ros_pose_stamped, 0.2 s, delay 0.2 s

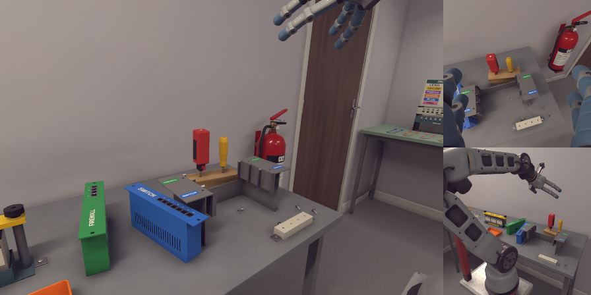R 639 -64 477, 80 -19 -57, -25 -97 -3, 126, tips 18 -74 147, 18 74 147, -18 74 147, -18 -74 147. Base. Camera 336 412 377, 74 -61 -27, -63 -78 3
pose: {position: {x: 0.6389, y: -0.0637, z: 0.4769}, orientation: {x: 0.877, y: -0.116, z: 0.464, w: 0.047}}
gripper: {position: 0.1261}
thumb: {thumb_x: 0.0184, thumb_y: -0.0738, thumb_z: 0.1467}
index: {index_x: 0.0184, index_y: 0.0736, index_z: 0.1467}
middle: {middle_x: -0.0184, middle_y: 0.0736, middle_z: 0.1467}
ring: {ring_x: -0.0184, ring_y: -0.0736, ring_z: 0.1467}
base: {forward: 0.0000, left: 0.0000, turn_left: 0.000}

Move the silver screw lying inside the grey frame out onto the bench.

pose: {position: {x: 0.6568, y: -0.0586, z: 0.4543}, orientation: {x: 0.892, y: -0.083, z: 0.441, w: 0.058}}
gripper: {position: 0.1065}
thumb: {thumb_x: 0.0184, thumb_y: -0.0601, thumb_z: 0.1468}
index: {index_x: 0.0184, index_y: 0.0594, index_z: 0.1470}
middle: {middle_x: -0.0184, middle_y: 0.0594, middle_z: 0.1470}
ring: {ring_x: -0.0184, ring_y: -0.0594, ring_z: 0.1470}
base: {forward: 0.0000, left: -0.0002, turn_left: 0.000}
